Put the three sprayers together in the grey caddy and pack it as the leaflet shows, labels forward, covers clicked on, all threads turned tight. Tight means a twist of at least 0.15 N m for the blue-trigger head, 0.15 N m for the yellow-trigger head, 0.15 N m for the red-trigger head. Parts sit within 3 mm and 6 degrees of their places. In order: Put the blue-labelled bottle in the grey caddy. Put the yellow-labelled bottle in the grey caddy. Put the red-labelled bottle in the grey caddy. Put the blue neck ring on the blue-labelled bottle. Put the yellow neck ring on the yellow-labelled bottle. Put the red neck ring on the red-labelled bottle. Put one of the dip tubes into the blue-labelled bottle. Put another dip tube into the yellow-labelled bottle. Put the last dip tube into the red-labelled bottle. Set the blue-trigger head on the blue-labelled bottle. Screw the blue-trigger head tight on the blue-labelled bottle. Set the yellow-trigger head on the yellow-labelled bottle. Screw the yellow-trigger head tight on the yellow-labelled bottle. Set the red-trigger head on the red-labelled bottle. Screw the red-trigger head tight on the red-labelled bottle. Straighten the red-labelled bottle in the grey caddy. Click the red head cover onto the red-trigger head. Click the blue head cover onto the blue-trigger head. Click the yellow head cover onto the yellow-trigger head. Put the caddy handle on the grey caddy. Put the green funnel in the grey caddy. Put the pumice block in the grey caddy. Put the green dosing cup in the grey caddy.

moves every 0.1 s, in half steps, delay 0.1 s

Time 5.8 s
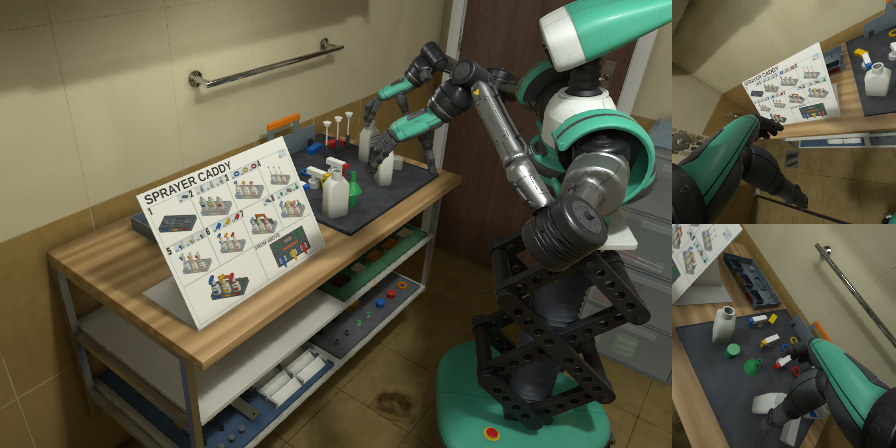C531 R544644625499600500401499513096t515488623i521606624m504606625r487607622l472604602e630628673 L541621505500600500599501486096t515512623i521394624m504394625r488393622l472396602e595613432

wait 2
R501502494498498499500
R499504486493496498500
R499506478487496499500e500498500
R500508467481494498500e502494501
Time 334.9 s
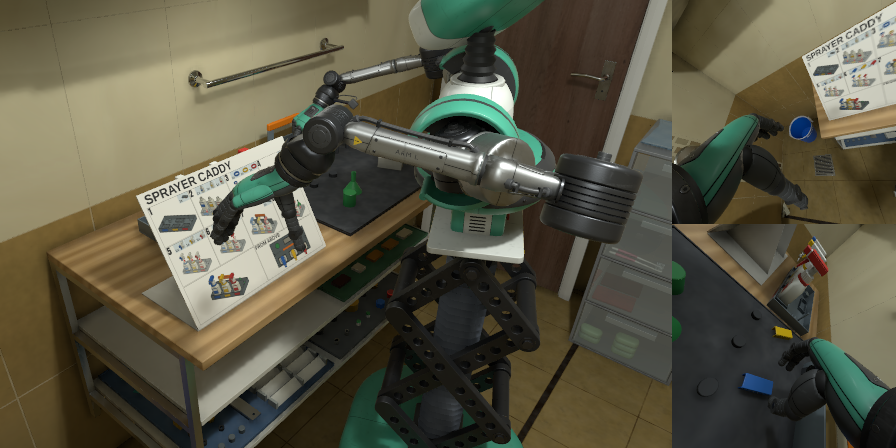C531 R484678654487599510437500423049t515515624i524579625m506579625r490540566l479539560e576602642 L478616428499600500596501474096t515512623i521394624m504394625r488393622l472396602e581578396

R502532501502480501500
R502520501e485502498
hold
hold
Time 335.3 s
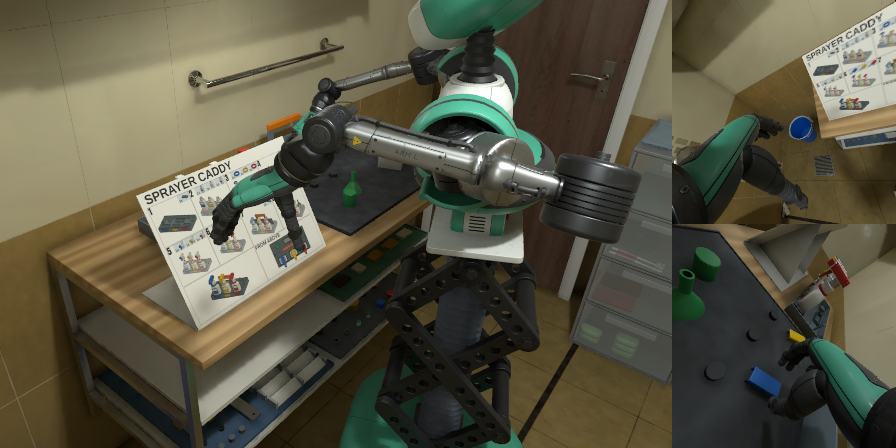C531 R484685654485599508451500413049t515515624i524579625m506579625r490540566l479539560e570605641 L478616428499600500596501474096t515512623i521394624m504394625r488393622l472396602e581579396

hold
R500500500
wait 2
R498512499500496500500t500503500i500497500m500497500
R498524499500494500500t500505500i500495500m500495500
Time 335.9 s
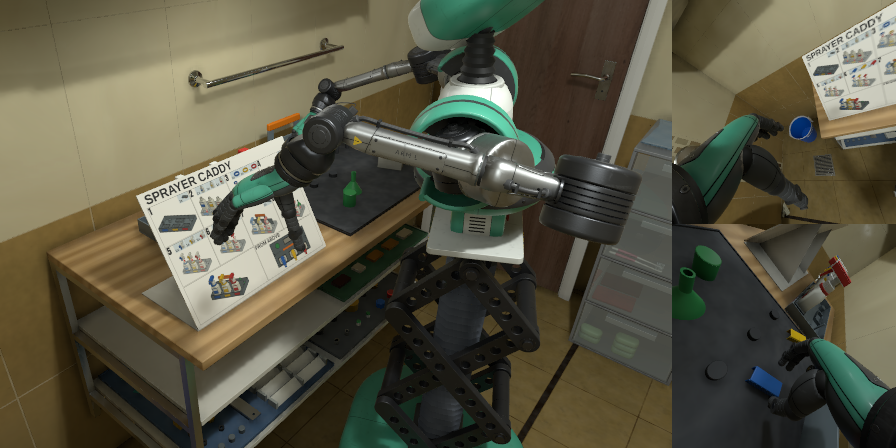C531 R484685654485598509450500413049t515515624i524579625m506579625r490540566l479539560e570604641 L478616428499600500596501474096t515512623i521394624m504394625r488393622l472396602e581579396

R497532501500494500500t500505500i500495500
R499534502t500505500i500495500m500495500
R500530500t500504500i500495500m500495500
R502524501t500504500i500495500m500495500
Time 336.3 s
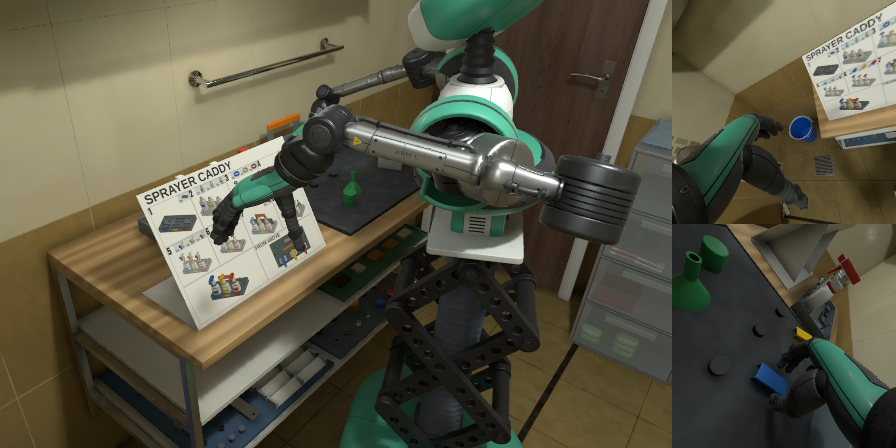C531 R483691654485599508454500411039t515520624i524573625m506574625r490540566l479539560e566608640 L478616428499600500596501474096t515512623i521394624m504394625r488393622l472396602e581579396

R500512500t500504500i500495500m500495500
R500504500t500504500i500495500m500495500
Rt500504500i500495500m500495500
Rt500505500i500494500m500495500
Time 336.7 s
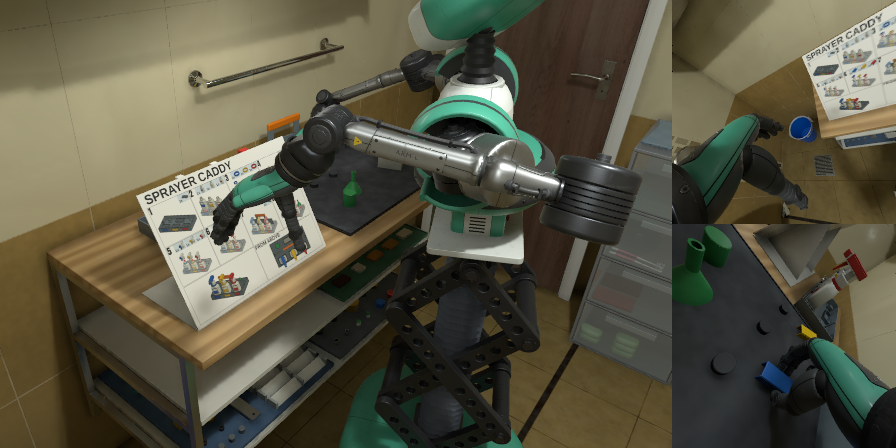C531 R483694653484598508454500411028t515524624i524568626m506567625r490540566l479539560e565610639 L478616428499600500596501474096t515512623i521394624m504394625r488393622l472396602e581579396

Rt500502500i500494500m500495500
Rt500499500i499493500m500501500
Ri499491499
R504496505i499490499
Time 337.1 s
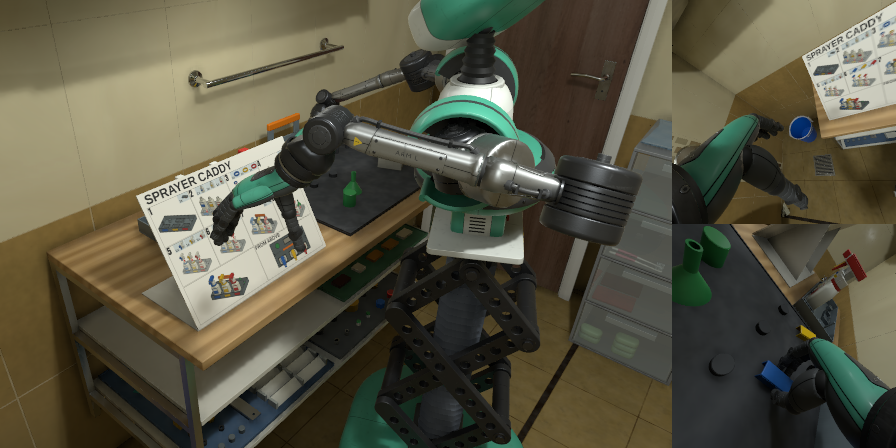C531 R483694653484598507454499411025t515525625i524566627m506564626r490540566l479539560e565609639 L478616428499600500596501474096t515512623i521394624m504394625r488393622l472396602e581579396

R502482501t500502500i500493499m500499500
R485456479t501511498i499496498m500496499r500500499l500500499
R471438453t502519495i499494497m500493497r500500497l501500497
R461430435501502498500t502517496m500494498
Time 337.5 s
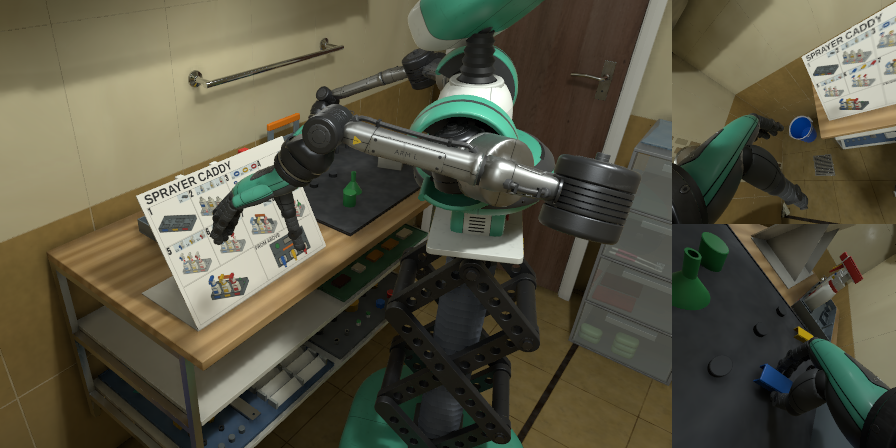C531 R482690652485598508453500411024t514524625i524561627m506564625r490540566l479539560e567607640 L478616429499600500596501474096t515512623i521394624m504394625r488393622l472396602e581579396

R456432427501504498500t502514496m500495498r500500497l501501497
R453432425500504500500t502513497i498491497r500500497l501500497
R455434426
R455434426497502501500r500500497l500500498
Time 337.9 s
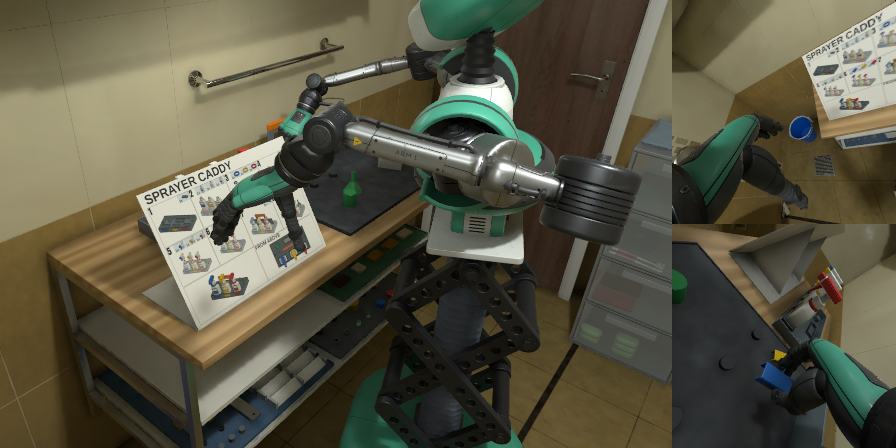C531 R474675638485598509452501412022t515526624i525562626m507564625r491540562l479540556e567602641 L478616428499600500596501474096t515512623i521394624m504394625r488393622l472396602e581579396

R453434425500504500500
R451434424500504500500r499500497l500500498e469472490
R450434426500504500500e464470486
R447434431r500501498l500501498e455470481
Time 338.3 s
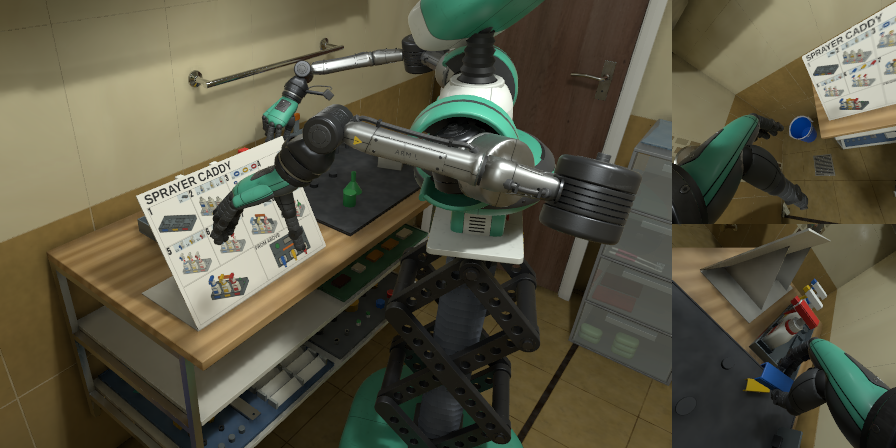C531 R464662622485598509450500414022t515526624i524562626m507564625r490540559l479540554e562597639 L478616428499600500596501474096t515512623i521394624m504394625r488393622l472396602e581579396

R444436436500502500500
R432442443499504502500
R425454447t503514497r499501499l500501499
R426472434500502500500
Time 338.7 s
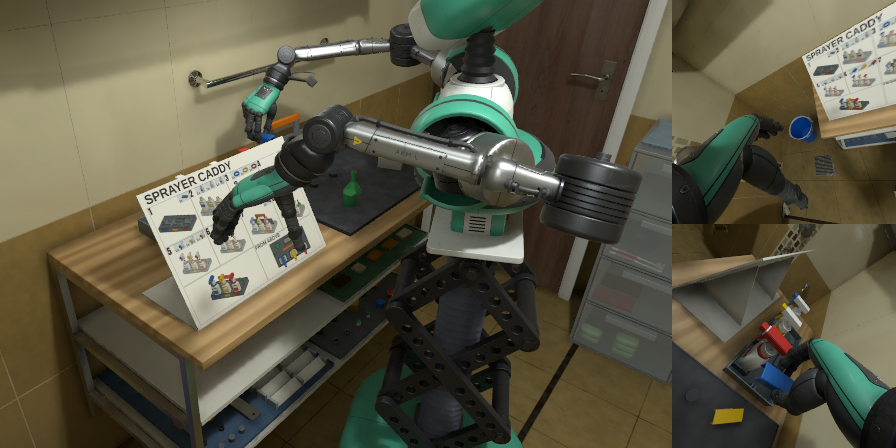C531 R452648608485599509448500415022t515526624i524562626m507564625r491541557l479541552e552591634 L478616428499600500596501474096t515512623i521394624m504394625r488393622l472396602e581579396

R434486418500502500500t503516496m499494498r499501499e431488449
R443496407502504501500t502517495i498490497r500502499e442484449
R447496405t502519495i498489497m499493498
R451498402501502503500
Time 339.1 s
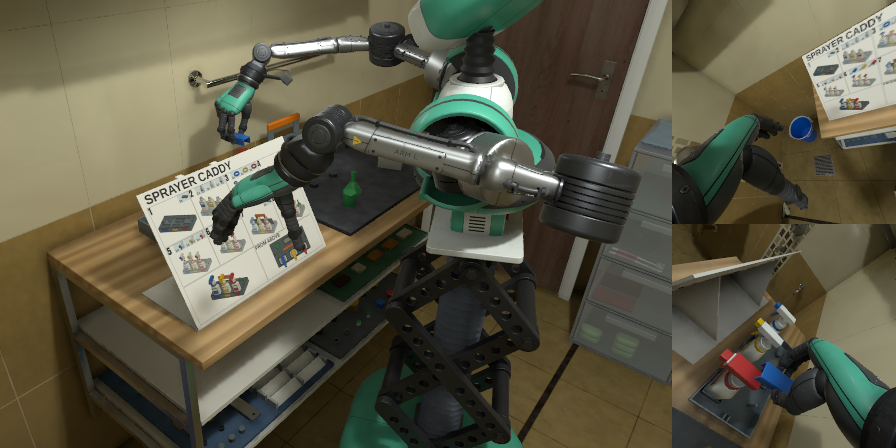C531 R438644592486599509446500416022t515526624i524562626m506563625r490542556l478541551e537589624 L478616428499600500596501474096t515512623i521394624m504394625r488393622l472396602e581578396

R451500402499502502500m500493497
R453502403500504500500e450496430
R451502402
R451498402501502503500
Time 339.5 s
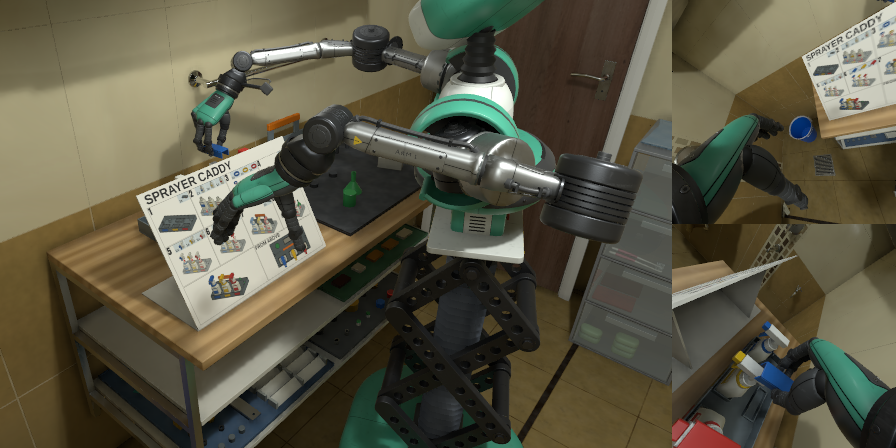C531 R428645571487599509445500417021t515526624i524562626m506563625r490543556l478541551e526589610 L478616428499600500596501474096t515512623i521394624m504394625r488393622l472396602e581578396

R454502404501502503500
R464506423
R473512445
R486514474499502502500
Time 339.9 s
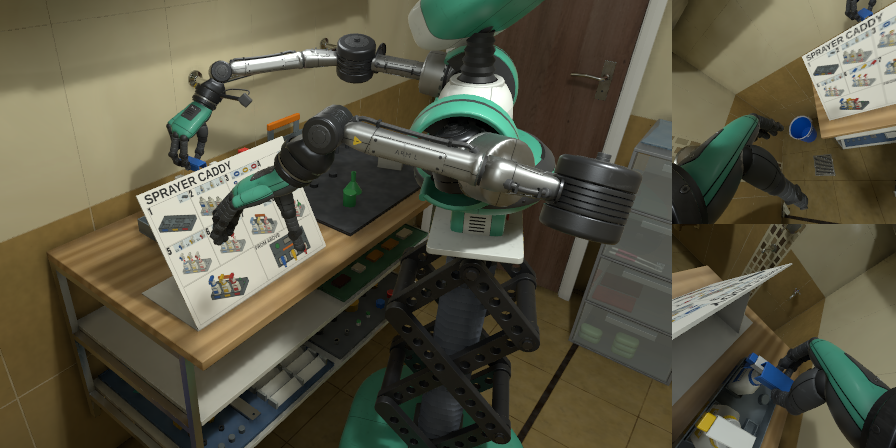C531 R418645552486599510443500418021t515526624i524562626m506563625r490543556l478541551e517592592 L478616428499600500596501474096t515512623i521394624m504394625r488393622l472396602e581579396

R495514492t502513497i499491497m500495498
hold
hold
R500498500502500501500
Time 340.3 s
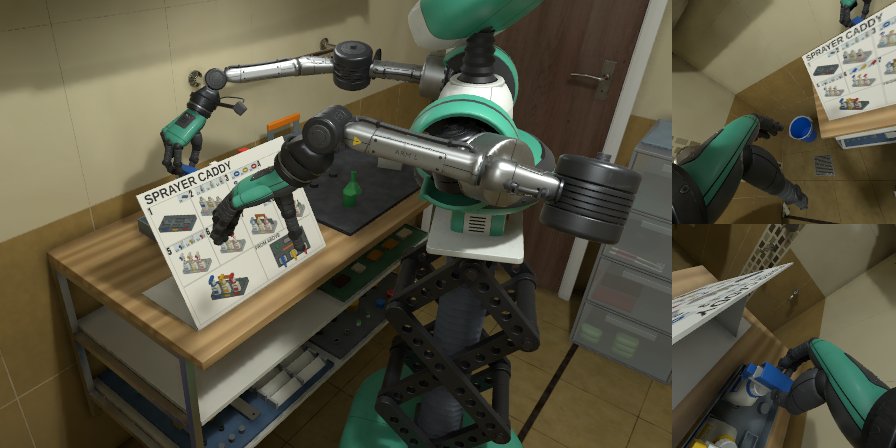C531 R417648548486599509443500418022t515526625i525562626m506563625r490543556l478541551e515594587 L478616428499600500596501474096t515512623i521394624m504394625r488393622l472396602e581579396

hold
hold
R497504501498502503500
R494508501494504506500
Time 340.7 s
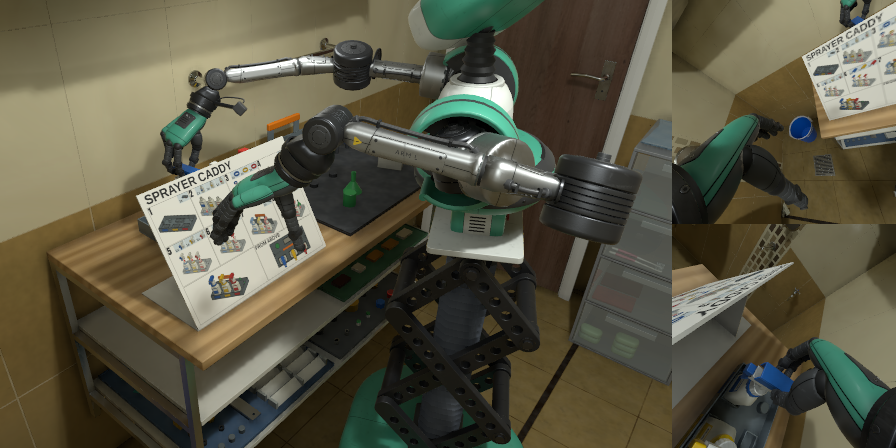C531 R417647548486598510443500418022t515526625i525562626m506563625r490543556l478541551e515594588 L478616428499600500596501474096t515512623i521394624m504394625r488393622l472396602e581579396

R496514502
R499518502
R500520500
R500518500e498502496
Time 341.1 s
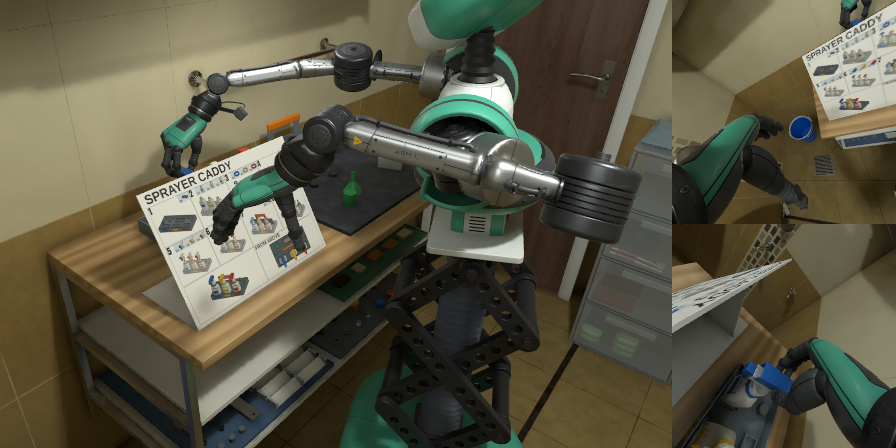C531 R416650549483598508441496419022t515526625i525562626m506563625r490543556l478541551e516596589 L478616428499600500596501474096t515512623i521394624m504394625r488393622l472396602e581579396

R498514499
R500510500
hold
R502502501
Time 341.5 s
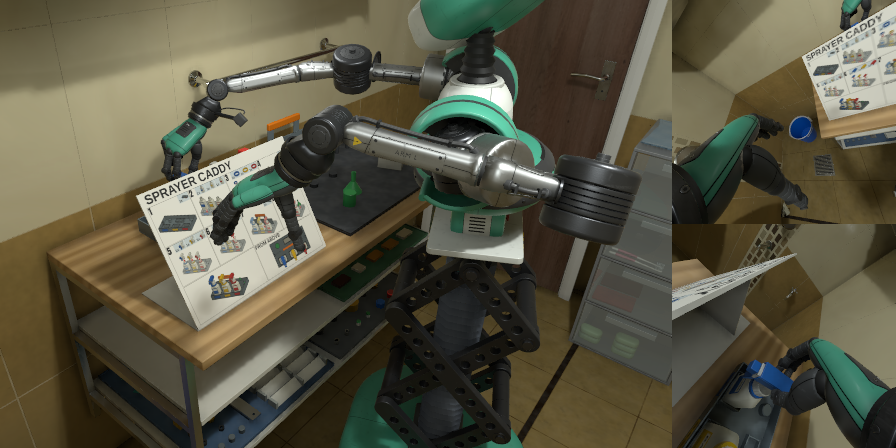C531 R415653548483598508441496419022t515526625i525562626m506563625r490543556l478541551e515596588 L478616428499600500596501474096t515512623i521394624m504394625r488393622l472396602e581579396

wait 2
Rt502516496
R500502500t503522493i497488496m500492496r500500501
R500506500t504531489i496484495m499488495
R500510500t505534486i496482493m499486493
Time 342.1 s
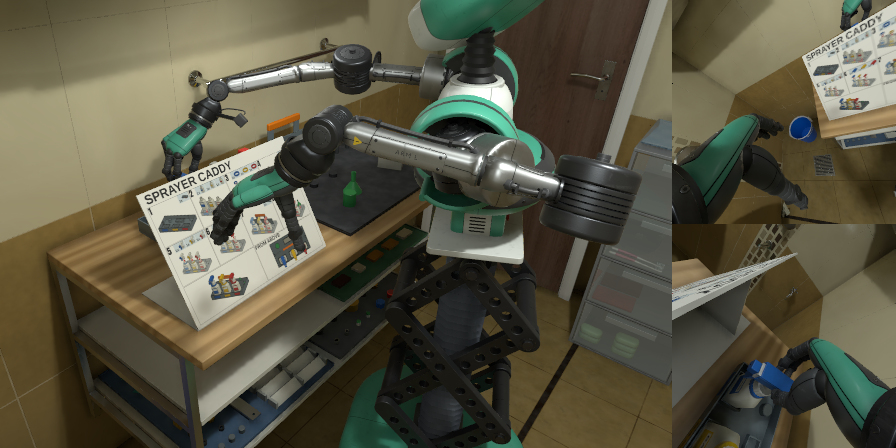C531 R416654548483598508441497419021t515526624i524562626m507563625r490543556l478541551e515597588 L478616428499600500596501474096t515512623i521394624m504394625r488393622l472396602e581579396

R500514500t505537484i497480492m499484493
R500520500i497479492r500500499
R500526500
R500528500
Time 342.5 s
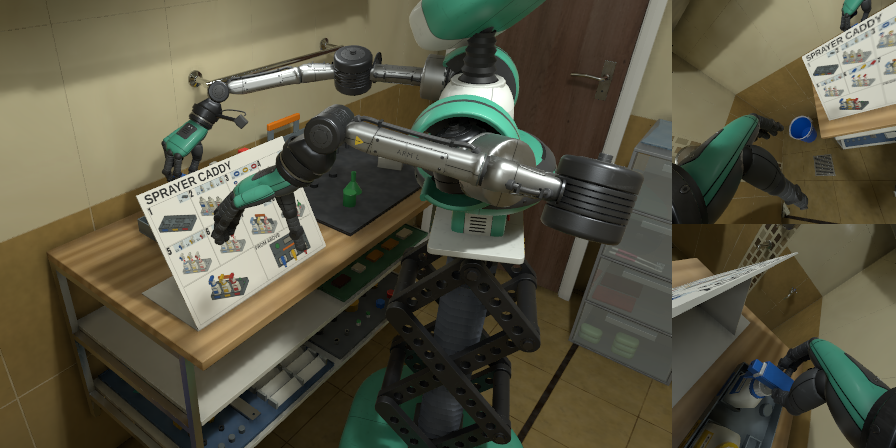C531 R416654548483598508441496419020t515528624i524562626m506563625r490543556l478541551e515597588 L479616428499600500596501474096t515512623i521394624m504394625r488393622l472396602e581579396

R500530500t504535485
R500532500
hold
R499524502
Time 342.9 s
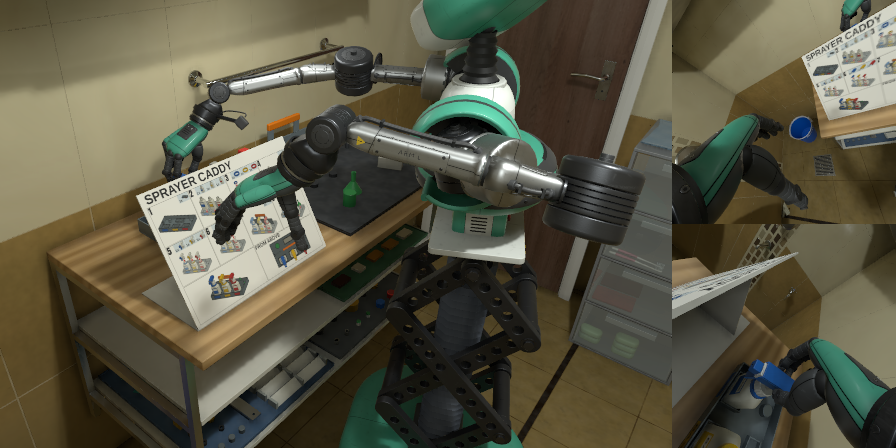C531 R416654548482598507441495419020t514527624i523562626m506563624r490543556l478541551e515598588 L479616428499600500596501474096t515512623i521394624m504394625r488393622l472396602e581579396

R499512502
R499500502
R499490502
R500484500
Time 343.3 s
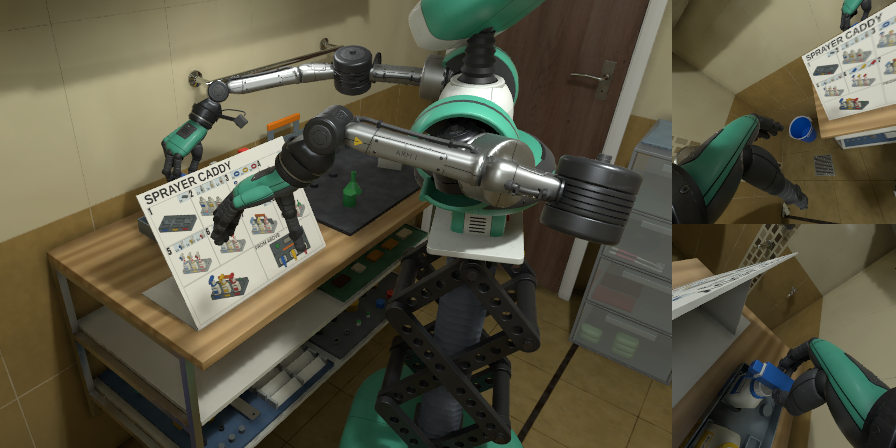C531 R416654548483598508441496419020t514527624i523562626m506563625r490543556l478541551e515597588 L478616428499600500596501474096t515512623i521394624m504394625r488393622l472396602e581579396

Rt504533487i497481492m499486493
Rt503526491i498484494m499489495l500501500
R502498501
hold
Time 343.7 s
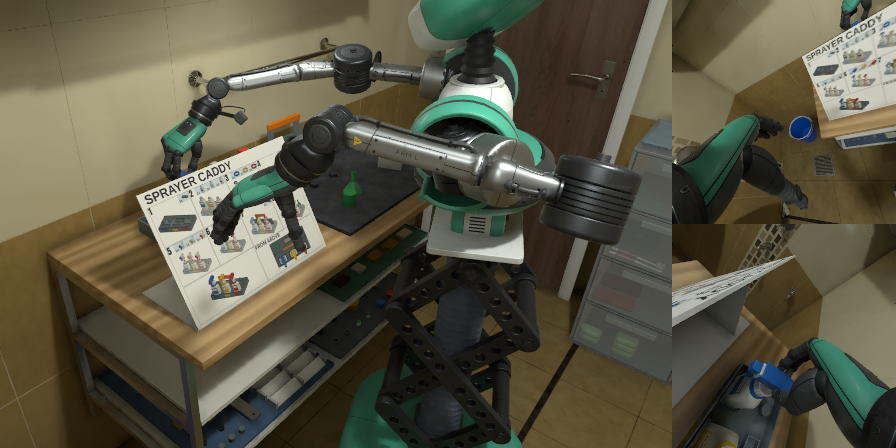C531 R416652548483598508441496419021t514527624i523562626m506563625r490543556l478542551e515596589 L478616428499600500596501474096t515512623i521394624m504394625r488393622l472396602e581579396

hold
hold
hold
R500506500500506500500
R500514500500510500500
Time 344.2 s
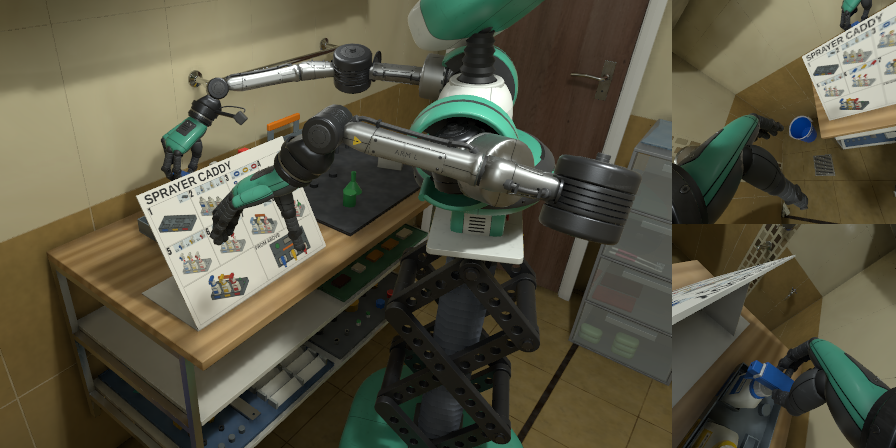C531 R416652548483598508441496419021t514527624i524562626m506563625r490543556l478542551e516596589 L478616428499600500596501474096t515512623i521394624m504394625r488393622l472396602e581579396

R500512500500508500500
hold
Rt503528490m500488495
Rt504532488i497482493m500487494
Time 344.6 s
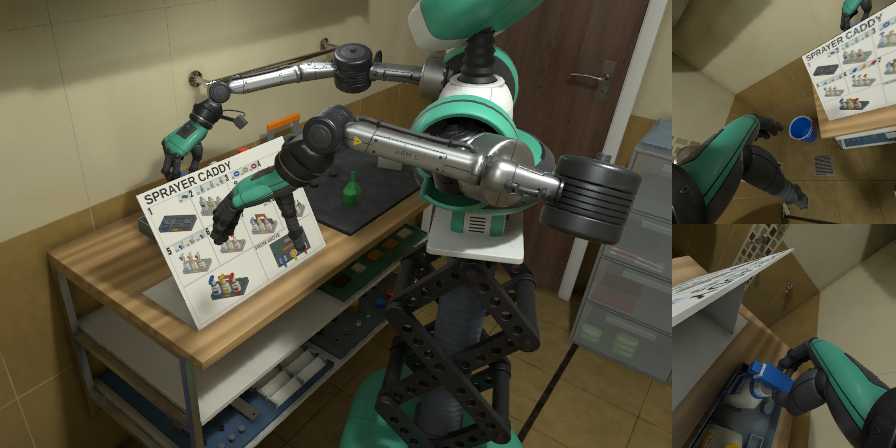C531 R416654548484598508437496422021t514527624i524561626m506563625r490543556l478542551e516596589 L478616428499600500596501474096t515512623i521394624m504394625r488393622l472396602e581579396

R500502500t503526492i498486495m500489496
R500500500t501509498i499495499m500496499
Rt500499500i500501500m499500500
R500500500t500499500i499502500m499501500
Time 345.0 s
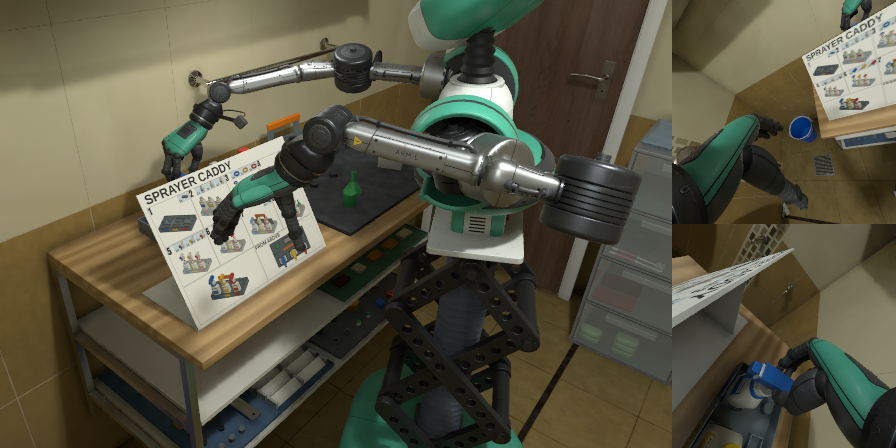C531 R416654548484598509437496422021t514526624i525561626m506563625r490543556l478542551e516596589 L478616428499600500596501474096t515512623i521394624m504394625r488393622l472396602e581579396

Rt500499500i500502500m499502500
Rt500498500i500502500m500503500
R502496501t500495500i500506500m500506500r500499501l500499501
R503476502t501491500i500513499m501511500r500499502l501497503
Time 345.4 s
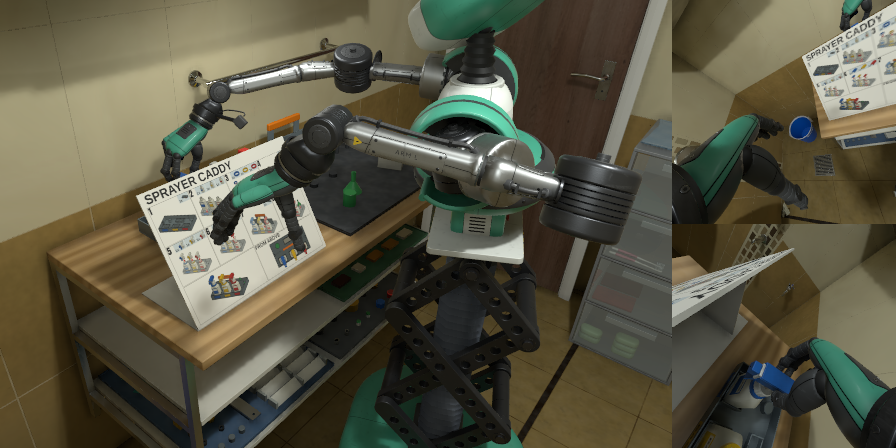C531 R416654548484598509437496422027t514523624i524564626m505566625r490543556l478542551e516596589 L478616428499600500596501474096t515512623i521394624m504394625r488393622l472396602e581579396

R511452505t501491500i500514499m501512500r500498506l501497506
R538436515500496500500t501495500m501508500r500499504l501499504e522446554
R563432528500492500500r500497504l500500502e539434580
R576438544501488498500r500498503l500500502
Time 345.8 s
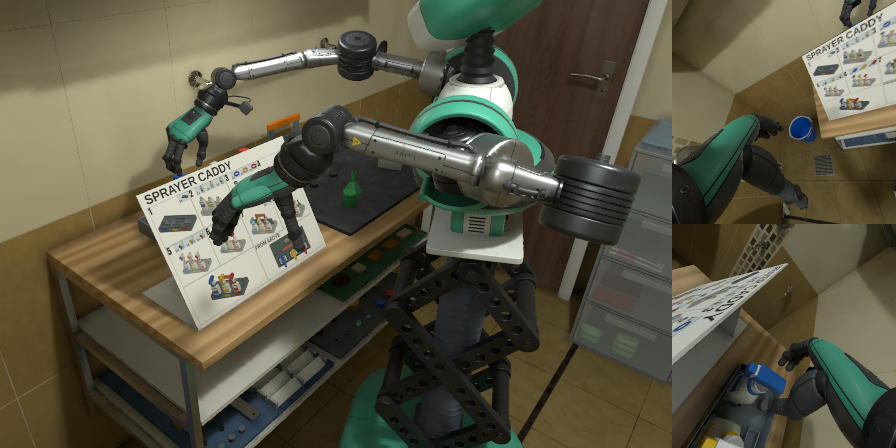C531 R421644550483598509439497421049t515515624i524579625m506579625r490541561l479539556e518590595 L478616428499600500596501474096t515512623i521394624m504394625r488393622l472396602e581579396

R578450552499486497500i499500500r500499503
R574472566499482497500r500500502
R568492579499480497500l500500502e558502577
R562510589499480497500r500501502e552512567
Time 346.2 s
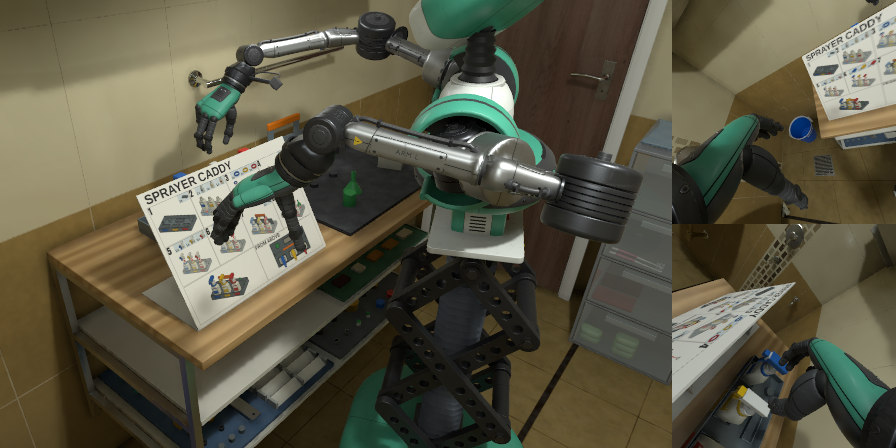C531 R436636562482598507448497415050t515515624i523579625m507579625r490539564l478539557e529582613 L478616428499600500596501474096t515512623i521394624m504394625r488393622l472396602e581578396

R556518590499480497500
R552526593502480497500l501500501
R550528593502480497500
R550534593499480497500e541526536
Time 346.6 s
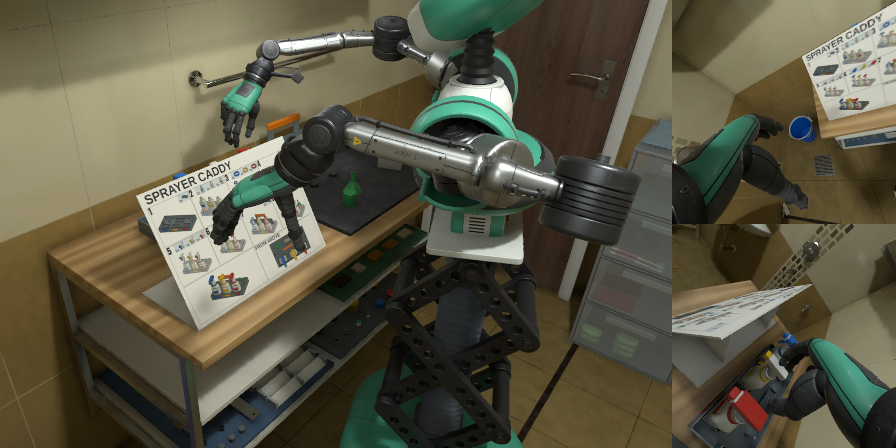C531 R447639581482598506460498408050t515515624i523579625m507579625r490540566l479539559e541586626 L478616428499600500596501474096t515512623i521394624m504394625r488393622l472396602e581579396

R546536591499480497500e538524529
R541542592501480498500e531524522
R536552589501482498500
R527560584501484498500
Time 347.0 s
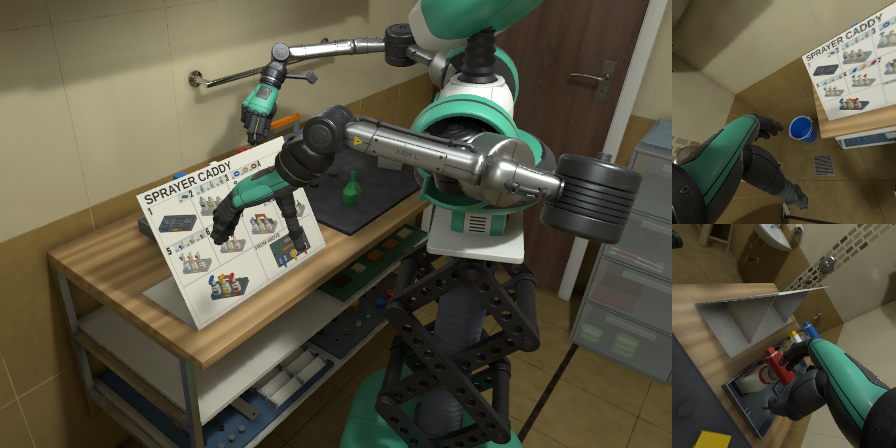C531 R457648601482598504474499404050t515515624i523579625m507579625r490540566l479539559e550591633 L478616428499600500596501474096t515512623i521394624m504394625r488393622l472396602e581579396

R520570577501484498500
R506580565501488498500
R493588555501492498500e468536480
R484594544503494499500
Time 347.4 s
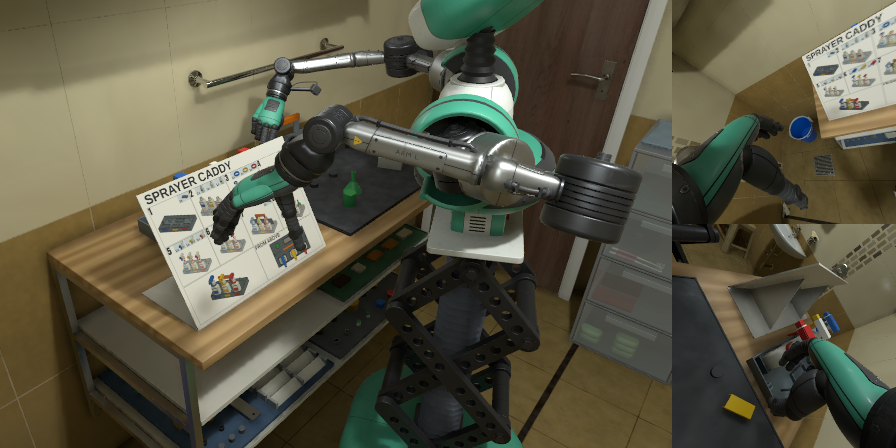C531 R459663616483598502483499401050t515515624i523579625m507579625r490540566l479539559e550599634 L478616428499600500596501474096t515512623i521394624m504394625r488393622l472396602e581579396

R479592536502494501500
R480580528
R487562520
R494538510
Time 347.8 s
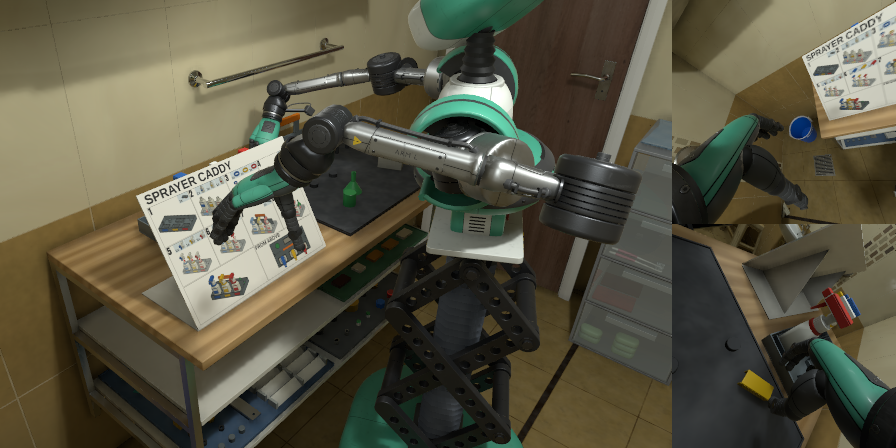C531 R455681623483599502487499401050t515515624i523579625m507579625r490540566l479539559e540609626 L478616428499600500596501474096t515512623i521394624m504394625r488393622l472396602e581579396

R498520503
hold
R500502500
hold
hold
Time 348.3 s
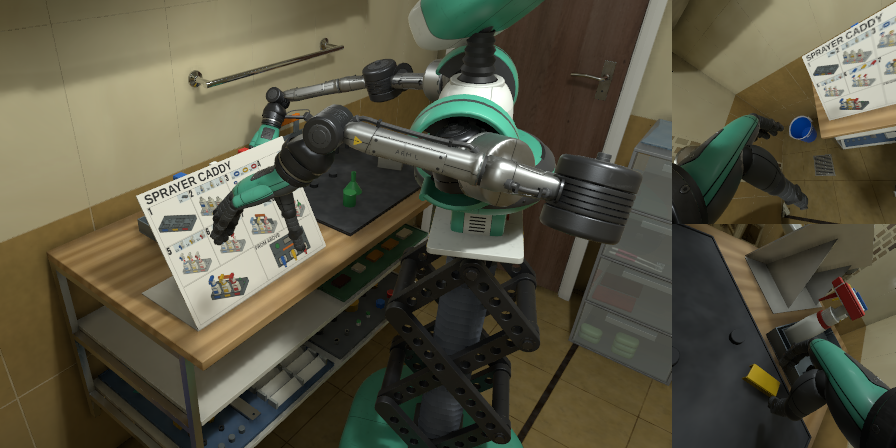C531 R455685624483598502486500401050t515515624i523579625m507579625r490540566l479539559e537613622 L478616428499600500596501474096t515512623i521394624m504394625r488393622l472396602e581579396

R504510500t500505500i500495500m500495500
R507522500
R507532500t500505500i500495500m500495500
R504532500t500504500i500495500m500495500
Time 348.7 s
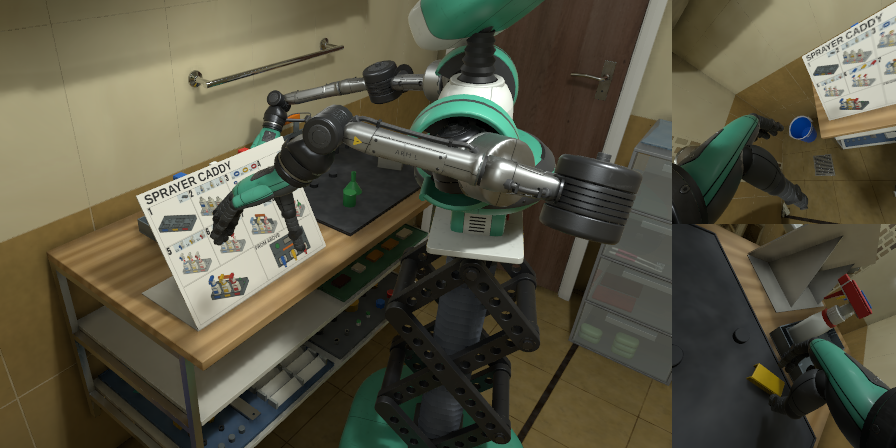C531 R456688624483598502486500401041t515518624i523575625m507574625r490540566l479539559e538614622 L478616428499600500596501474096t515512623i521394624m504394625r488393622l472396602e581579396

R503530499t500504500i500495500m500495500
R501524498t500504500i500495500m500495500
R501514498t500504500i500495500m500495500
Rt500504500i500496500m500495500
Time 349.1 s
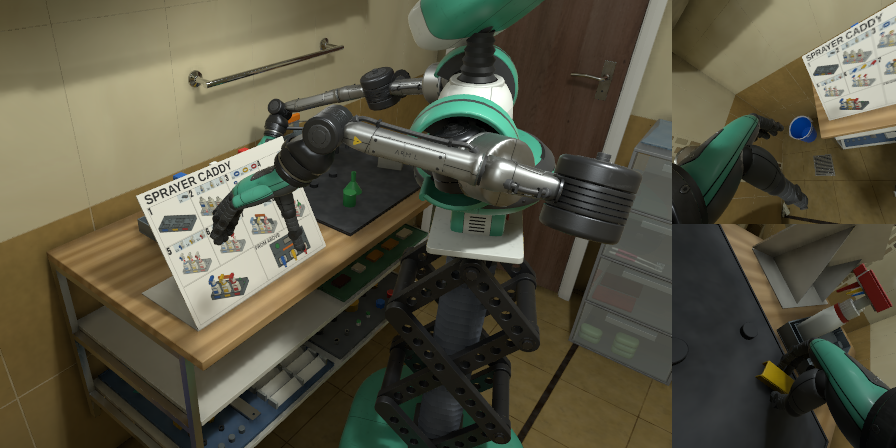C531 R456694623483598502486500401031t515523624i523569625m507569625r490540566l479539559e536618620 L478616428499600500596501474096t515512623i521394624m504394625r488393622l472396602e581579396

Rt500505500i500496500m500495500
Rt500505500i501495500m500495500
Rt500500499m499500500
Rt500499500i500494500
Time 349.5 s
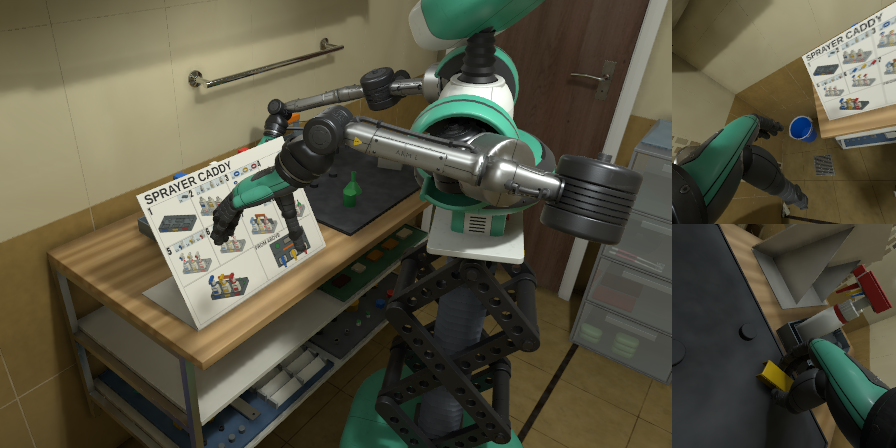C531 R456694623483598502486499401025t515526625i524567626m507564626r490540566l479539559e536618619 L478616428499600500596501474096t515512623i521394624m504394625r488393622l472396602e581579396

R501504506i500493500
R501496506i500492499
R502482504i500490499m501500500
R503450495t500506499i499496499m501498500e526458538
